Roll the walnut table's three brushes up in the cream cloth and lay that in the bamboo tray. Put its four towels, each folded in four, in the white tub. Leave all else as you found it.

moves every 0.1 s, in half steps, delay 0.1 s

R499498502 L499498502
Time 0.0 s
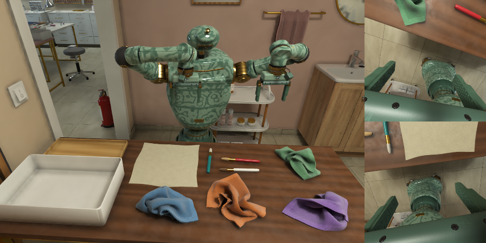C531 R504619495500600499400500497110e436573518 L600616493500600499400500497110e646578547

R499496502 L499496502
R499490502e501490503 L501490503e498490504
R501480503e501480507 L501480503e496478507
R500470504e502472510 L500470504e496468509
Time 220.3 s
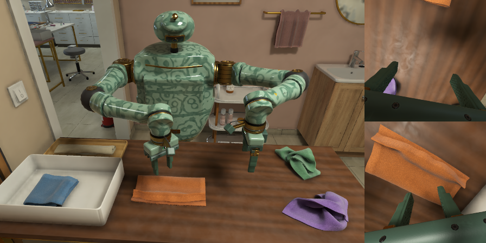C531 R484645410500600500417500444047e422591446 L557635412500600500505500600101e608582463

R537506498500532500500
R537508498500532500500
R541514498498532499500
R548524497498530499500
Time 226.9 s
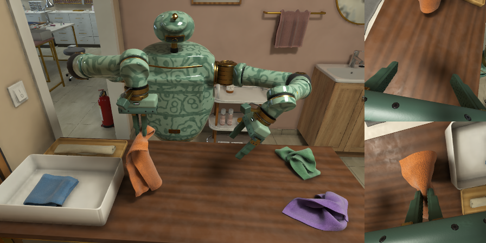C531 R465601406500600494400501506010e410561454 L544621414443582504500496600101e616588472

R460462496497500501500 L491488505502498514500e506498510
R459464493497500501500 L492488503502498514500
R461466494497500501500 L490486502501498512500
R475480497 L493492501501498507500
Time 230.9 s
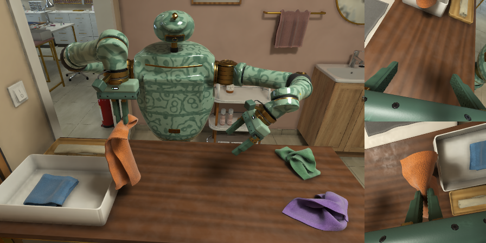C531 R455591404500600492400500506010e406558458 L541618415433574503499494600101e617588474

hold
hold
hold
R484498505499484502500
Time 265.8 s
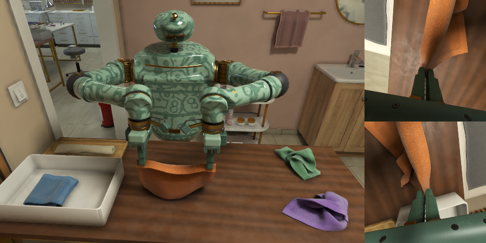C531 R467624399499599485492485401004e409577450 L522625395499599485508515598004e581574446

R500418482493498501500 L499416488493498501500
R500416482493498501500 L499416488493498501500
R499420484493498501500 L499420488494498499500
R500448491 L499448493496498500500
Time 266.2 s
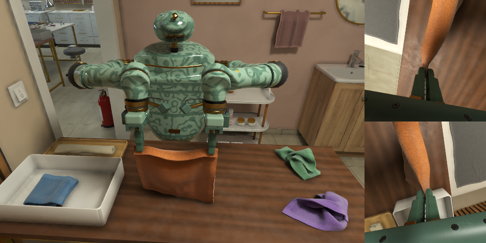C531 R467607395499598480494480402004e413568451 L522607392498598481506519598004e578565447

hold
hold
R500500500
hold
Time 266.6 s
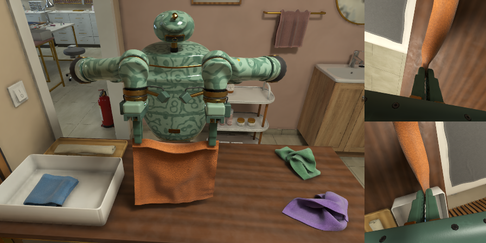C531 R467602395499598479495479402004e414566451 L522603391499598479505521598004e578564448

hold
hold
hold
hold
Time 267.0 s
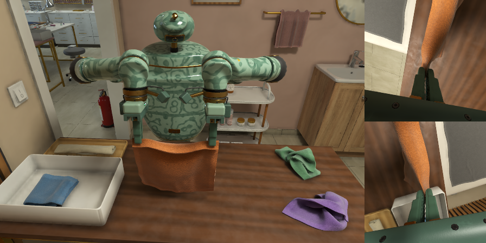C531 R467602395499598479495479402004e414566451 L522603392499598479505521598004e578564448

hold
hold
hold
hold
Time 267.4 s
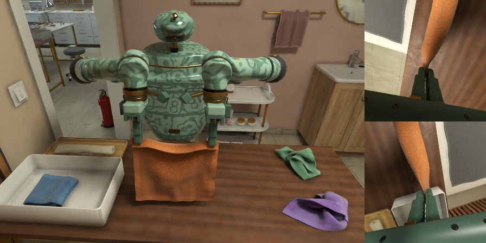C531 R467602395499598479495479402004e414566451 L522603392499598479505521598004e578564448

hold
hold
hold
hold
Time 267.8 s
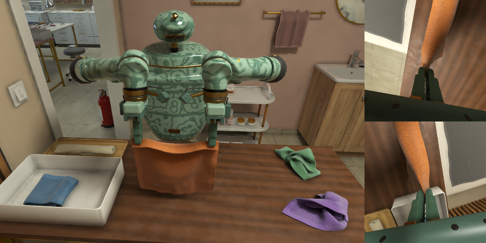C531 R467602395499598479495479402004e414566451 L522603392499598479505521598004e578564448

hold
hold
hold
hold
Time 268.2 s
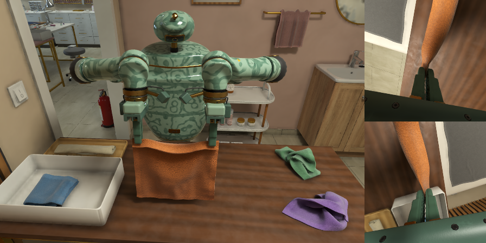C531 R467602395499598479495479402004e414566451 L522603392499598479505521598004e578564448

hold
hold
hold
hold
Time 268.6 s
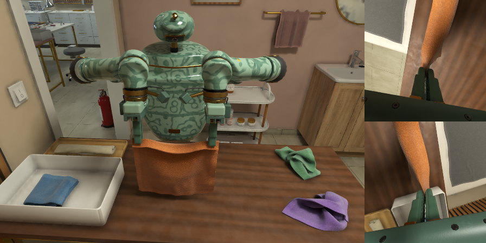C531 R467602395499598479495479402004e414566451 L522603392499598479505521598004e578564448

hold
hold
hold
hold
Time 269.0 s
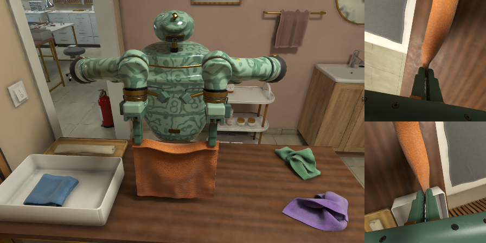C531 R467602395499598479495479402004e414566451 L522603392499598479505521598004e578564448

hold
hold
hold
hold
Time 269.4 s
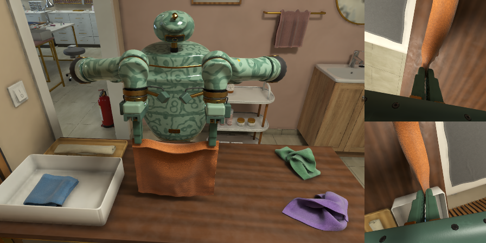C531 R467602395499598479495479402004e414566451 L522603392499598479505521598004e578564448

hold
hold
hold
hold
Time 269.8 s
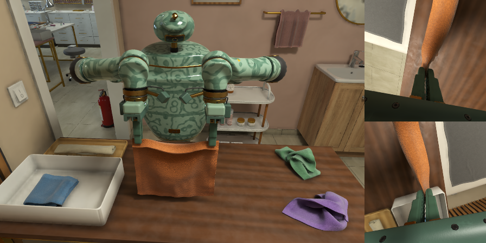C531 R467602395499598479495479402004e414566451 L522603392499598479505521598004e578564448

hold
hold
hold
hold
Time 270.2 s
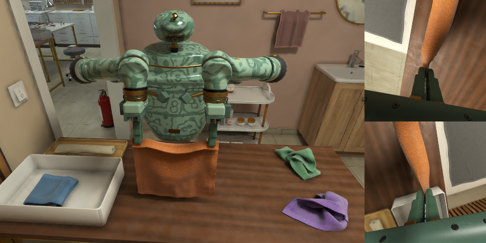C531 R467602395499598479495479402004e414566451 L522603392499598479505521598004e578564448

R500526478 L497526479
R497552461 L497552461
R499554479504500502500 L499554479503500499500
R500536518506500501500 L501536516504500500500
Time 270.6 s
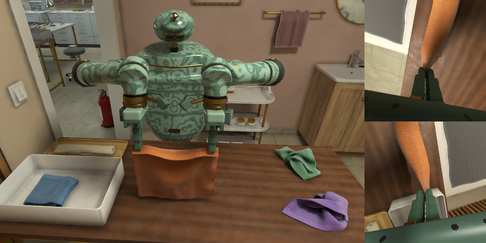C531 R467609390499598480495480402004e416572449 L521610386499598480505520598004e576570445

R504520551504500500500 L504518551504500500500
R504514564505500498500 L504514564506500501500
R504516564 L504516564507500499500
R504520564507500499500 L506522565
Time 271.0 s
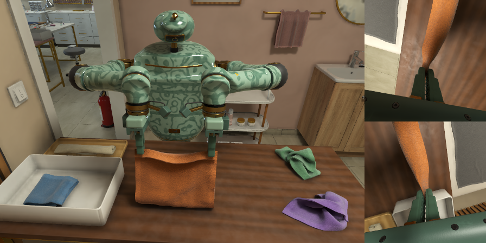C531 R468614400499599484494484402004e409572451 L522615396499599484506516598004e582570448

R506524570 L505524572504498500500
R507526577506498501500 L505526576506498501500
R505532580506498501500 L506532579507500499500
R506540579507500499500 L506540579507500499500
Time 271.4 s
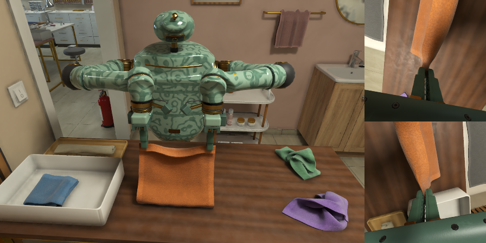C531 R469620415499599487495487401004e403573453 L523620411499599487505513599004e589571451

R505546576507500499500 L507548577507500499500
R506552574507500499500 L506552574507500499500
R504558569 L506558570
R505562563504500500500 L505562563506500501500
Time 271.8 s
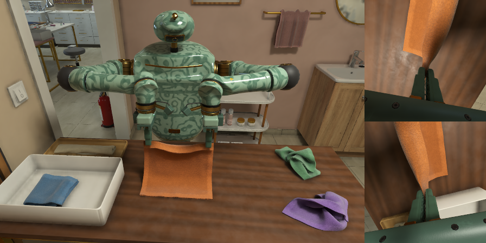C531 R469631430499600491495491401004e399577454 L524631427500600490505510599004e594575453

R504562555507500499500 L504562555506500501500
R504558546 L504558546505500498500
R501534530504500500500 L501536530
R501512512 L499512511502500501500
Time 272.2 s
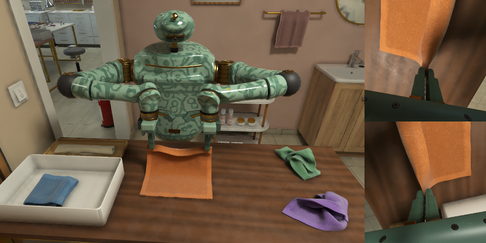C531 R470644441500600494495494400004e398583453 L524644438500600494506506600004e595581453

R501500503 L501500503
hold
hold
R492500476487500500500 L495500475488500501500
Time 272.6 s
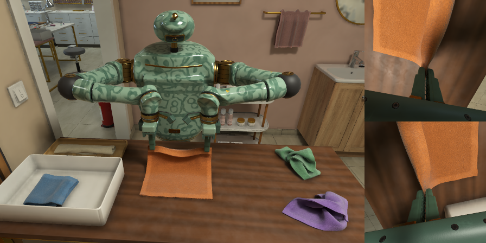C531 R470644442499600495495495400004e399583453 L524644439499600494506506600004e596581453

R486502451472500502500e489514504 L491502451475500501500
R486512437468500502500 L492512436468500502500
R492524431468500502500 L494522430465498503500
R494536430468500502500 L496536431467500504500
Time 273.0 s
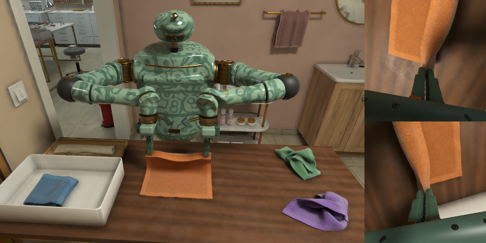C531 R468646431499597477495477403004e397587453 L523646428499597477505523597004e595585452

R495544433470500503500 L495544433470500503500
R495552437471500504500 L495552437472500502500
R497556443474500503500 L496554445475500501500
R497552452479500501500 L497552452479500501500
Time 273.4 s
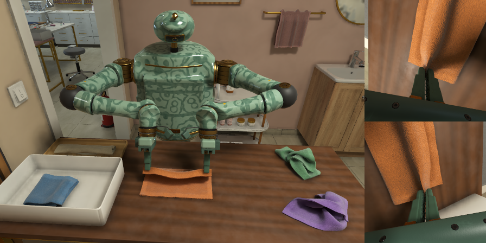C531 R467656417497591458495458409004e398597453 L522656414498591458505542591004e593595450

R496546462485500499500 L497546461486500502500
R497528479 L499528479
L501510494
L500500500
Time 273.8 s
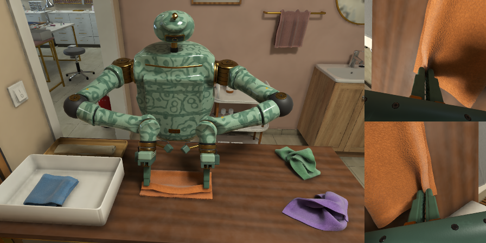C531 R467664410497587450495450413004e399603453 L522664407497587451504549587004e592600450

R501500503 L499500502498500499500
hold
hold
hold
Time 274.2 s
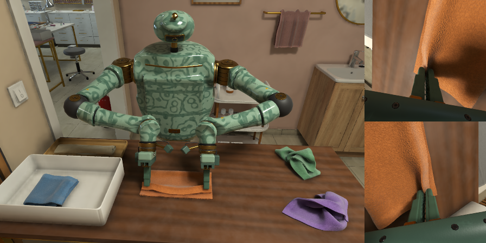C531 R467664410497587450495450413004e399603453 L522665407498587450505550587004e592600450

R501498498500500500514 L500496500499500502514
R500496496500500500528 L499496497499500502528
R500490496 L500492496
R499484497500500500507 L500484496501500498508
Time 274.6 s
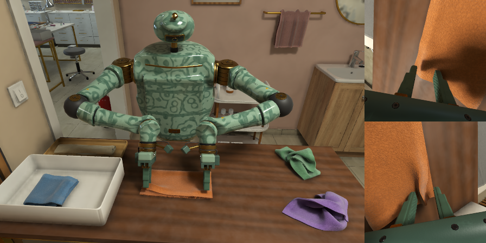C531 R467663409497587450495450413032e399603453 L522664406497587450504550586032e592600450

R499466497509500500500 L499466497510500498500
R501452498519500498500 L501450498519500498505
R505456503521508495500 L513446500525500499500
R508470506520518492504 L525450503530500499505
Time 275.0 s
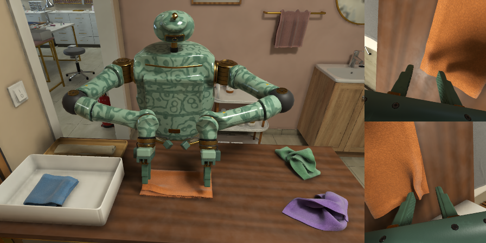C531 R467655409498592460492460409039e400596452 L523655406498592461505539592045e592593450

R510474507520522492500 L530452503530500497500
R510474507520522492500 L534452503530500499517
R509476509520522492500 L550454507527502509500
R512476508520522492500 L568456511523502516516
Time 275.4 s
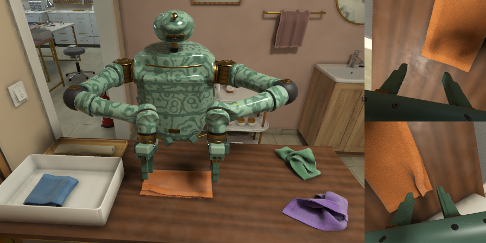C531 R469650411498597474475474407043e403591451 L531645407496598481505519598067e597586453

R517482506514528494500 L581458513521502521500
R521490503507532495503 L581458511521502521517
R521494503504534496500 L581458511521502521500
R521494503504536496500 L573458511519502520500
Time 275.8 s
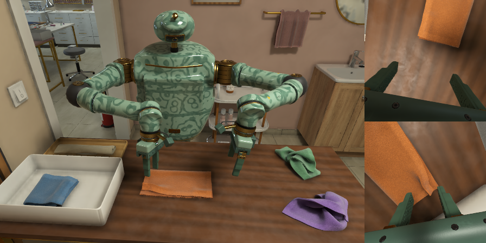C531 R473648412498598482454483413046e407588449 L548636409479598496505505600100e610586464

R523494503504536497500 L545474509512502512500
R523494503504534497500 L516490504
R521494503504534496500
R521492503504534496500
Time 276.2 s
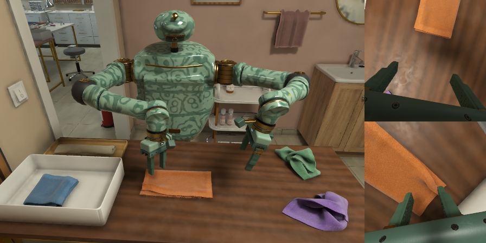C531 R478647412496599486432487428046e414584448 L554632410474596501506500600100e612586468

R522492504504534496500
R525494503504534496500
R523494503504534496500
R521494502504534496500
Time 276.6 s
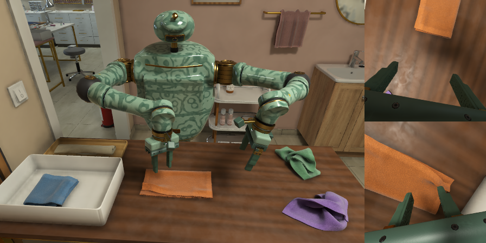C531 R483645413496599490415491447046e419582447 L554632410474597501506500600100e612586467

R522492504504534496500
R522492504504534496500
R523494503504534496500
R523494503506536496500
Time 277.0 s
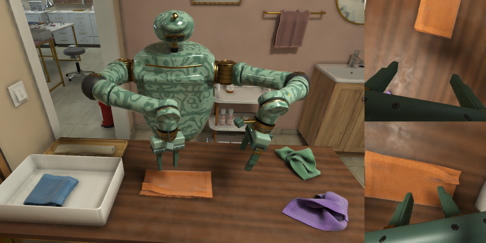C531 R488644413497600495404496471046e424579446 L554632410474597501506500600100e612586467

R523492503505534498500
R523492503504534497500
R522494504504534496500
R522494504504532496500
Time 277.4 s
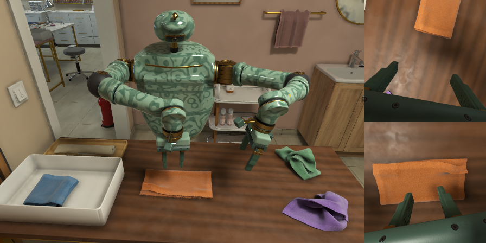C531 R493643414499600499400499496046e429577447 L554632410474597501506500600100e612586467

R514496503502520496500
hold
hold
R498498499500500500500
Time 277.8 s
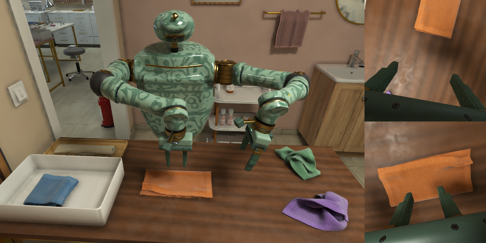C531 R495643414500600500400500505046e431577447 L554632410474597501506500600100e612586467

R500498500
hold
R499504502
R499530506
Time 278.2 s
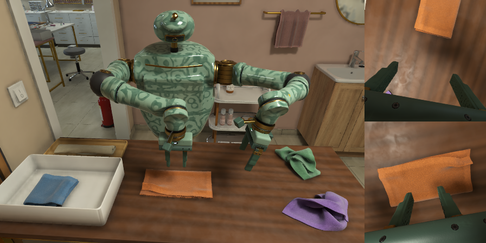C531 R495643414500600500400500505046e431577447 L554632410474597501506500600100e612586467

R501560512500500500503
R502574514500502500500
R503572513
R500566509
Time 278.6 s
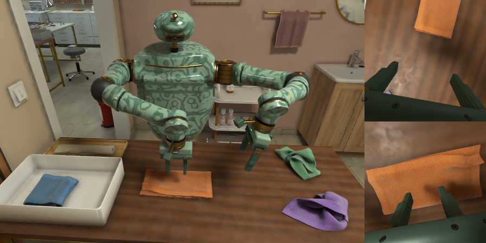C531 R495657416500600500400500506049e431585446 L554632410474597501506500600100e612586467

R500556504
R499542502
R500530500
R500516500
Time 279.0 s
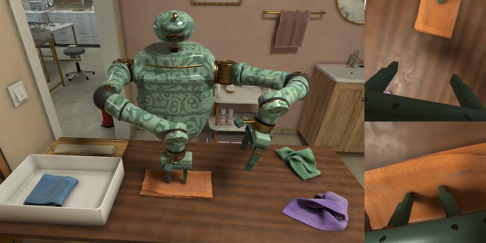C531 R495667416500600500400500506049e432591445 L554632410474597501506500600100e612586467

R499504502
hold
hold
R500500500500500500493
hold
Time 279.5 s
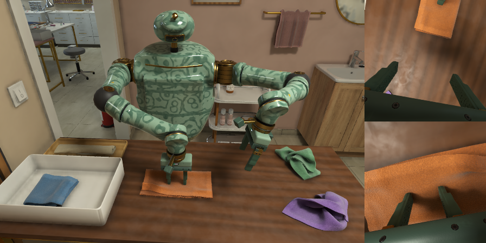C531 R495667416500600500400500506047e432592445 L554632410474597501506500600100e612586467

R499500502500500500497
hold
hold
R500500500500500500493
